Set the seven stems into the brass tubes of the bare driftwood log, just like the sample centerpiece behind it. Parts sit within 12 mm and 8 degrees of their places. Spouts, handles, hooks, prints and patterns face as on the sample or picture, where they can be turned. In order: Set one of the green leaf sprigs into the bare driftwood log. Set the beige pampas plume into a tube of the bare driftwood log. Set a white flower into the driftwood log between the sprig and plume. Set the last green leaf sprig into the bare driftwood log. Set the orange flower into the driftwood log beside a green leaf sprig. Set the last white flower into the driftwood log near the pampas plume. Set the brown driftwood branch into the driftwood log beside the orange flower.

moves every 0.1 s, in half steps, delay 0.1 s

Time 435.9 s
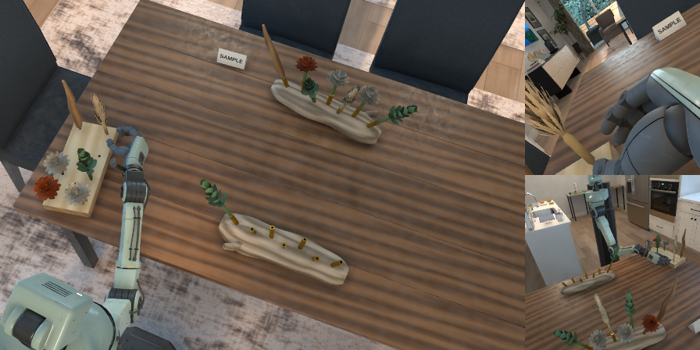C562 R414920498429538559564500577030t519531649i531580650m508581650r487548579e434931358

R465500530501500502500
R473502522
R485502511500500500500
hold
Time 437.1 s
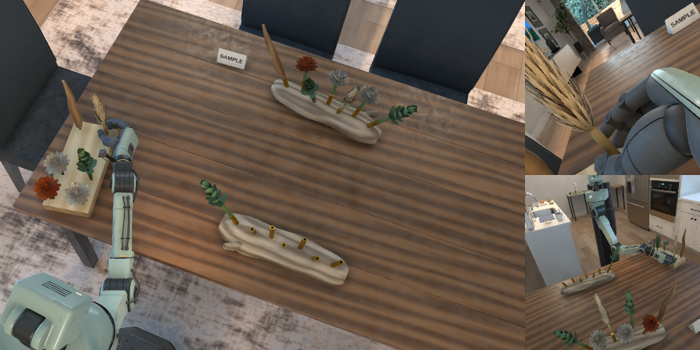C562 R405920505428537559564500577017t520537649i531574650m508574650r487548579e431928364

Rt500504500i500495500m500494500
Rt500504500i500495500m500494500
Rt500499500i500494500m500500499
Rt500499500i500494500
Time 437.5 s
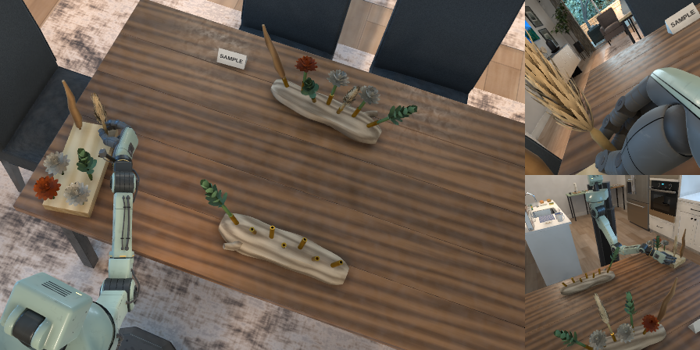C562 R405920505428537559564500577008t520541649i531567650m508569651r487548579e431928364

Rt500507498i499498499m500495498
Rt501513497i499498498m500492498r500500497
Rt501516495i498497497m500492497r500500496
Ri499496498
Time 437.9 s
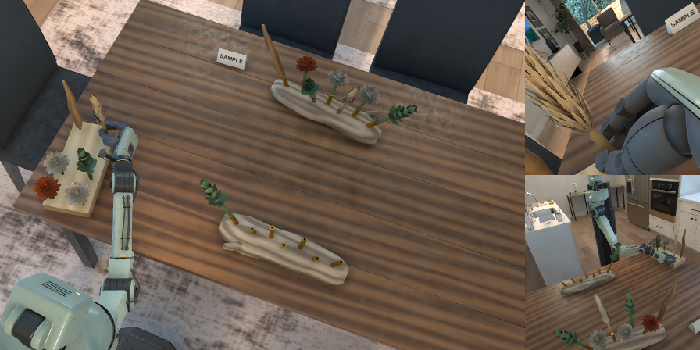C562 R405920505428537559564500577006t520541649i531565650m508568650r487548579e431928364

Rt501513496i499495498m499492496r500500497
Rr500500497
Rr500500497
Rr500501497
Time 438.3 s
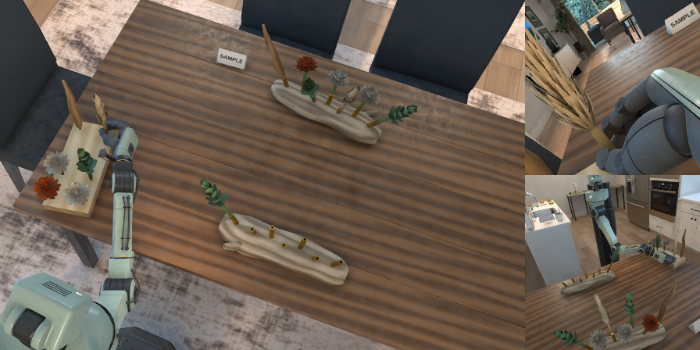C562 R405920505428537559564500577005t520542648i531565649m508568650r487548574e431928364

Rr500501497
hold
Rr500501497
hold
R500498500
R500480500m499491496r500502499
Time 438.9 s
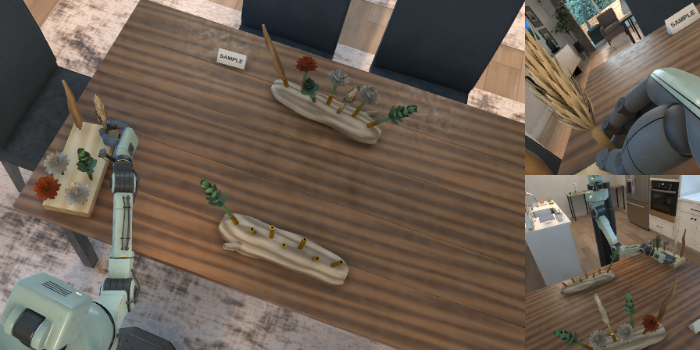C562 R405920505428537559564500577005t520542648i531565649m508568650r487550568e431928364

R500460500
R500448500
R502446499
R514450493497500499500
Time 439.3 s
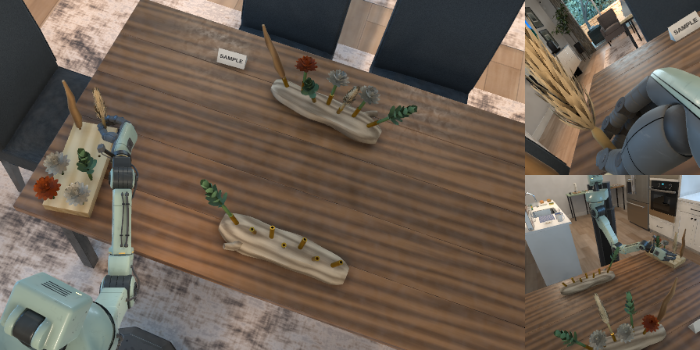C562 R405910505428537559564500577005t520542648i531565650m508567650r487552568e431927366

R531458485494500496500
R560464476489500496500
R584468467484502494500
R597472461483502493500
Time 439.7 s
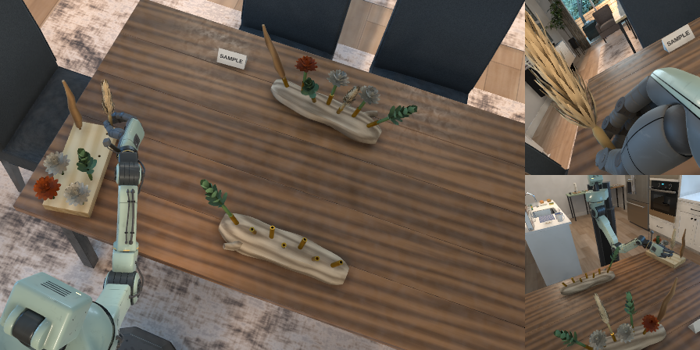C562 R415901501430542557564503576005t520542648i531565650m508567650r487552568e433925369

R598476460482500491500
R601478461480500492500
R601474461480502492500
R601474461480502492500
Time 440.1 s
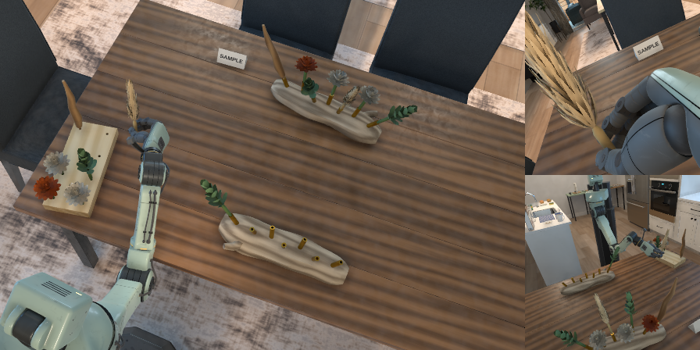C562 R437896491433554552566510575005t520542648i531565650m508567650r487552568e443922372

R601470461480500492500
R601472461482502491500
R599472462483502493500t499512496i499496498
R597474458486502493500
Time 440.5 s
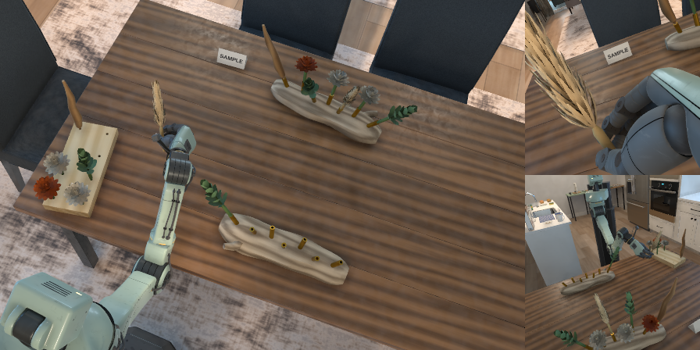C562 R459890482438564545568515572005t520542648i531565650m508567650r487552568e454916376

R598476455488502494500
R599482451489504496500
R597490447492504497500
R593498445496504497500
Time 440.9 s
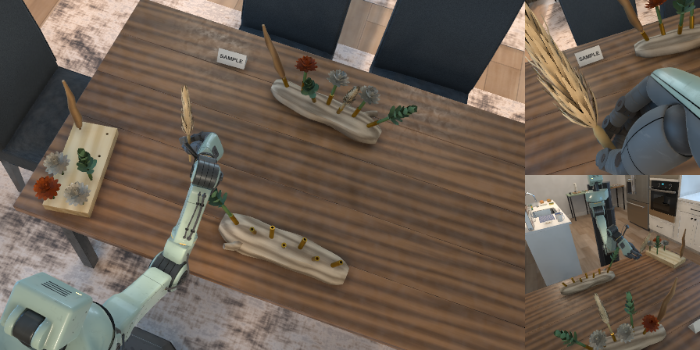C562 R481885472441570541570519568005t520542648i531566649m508567650r487552568e467910378

R594504442500506500500
R592510438501506502500
R589514436504506503500
R586518435506508504500
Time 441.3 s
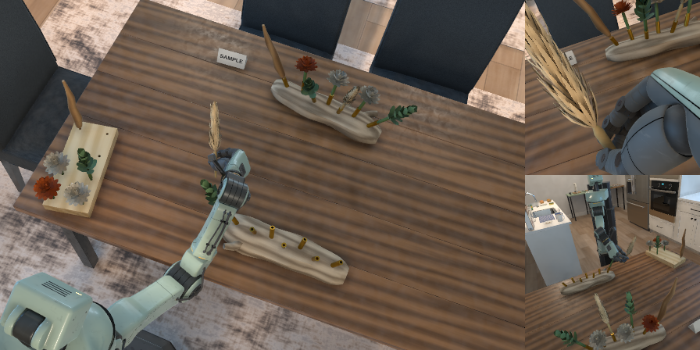C562 R502886458443570543573519566005t520542648i531566649m508567650r487552568e478910370

R587520432508508503500
R586518430508508503500
R586516430509508505500
R586512430509508505500
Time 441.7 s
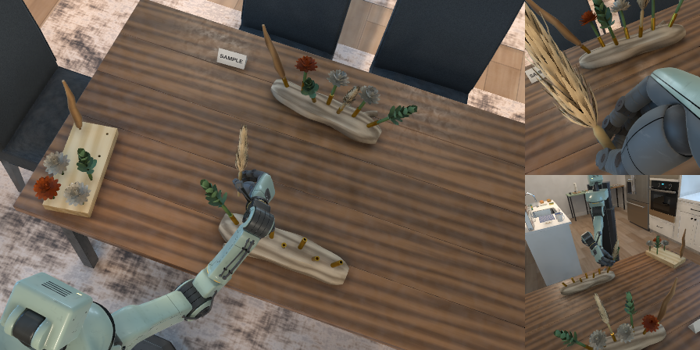C562 R522889443444565551577517562005t520542648i531566649m508567650r487552568e486914358

R584512429506506504500
R582512430505506502500
R576512435505508502500
R554518450504506503500
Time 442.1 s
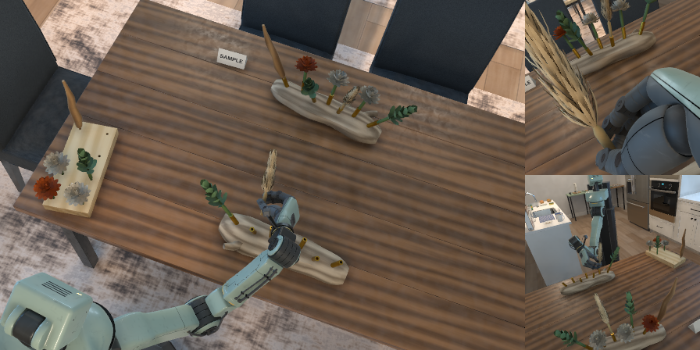C562 R541891428445561557579516559005t520542648i531566649m508567650r487552568e493914346

R531524468
R515522484500502500500t498512497i500496500m499491496
R504518494
hold
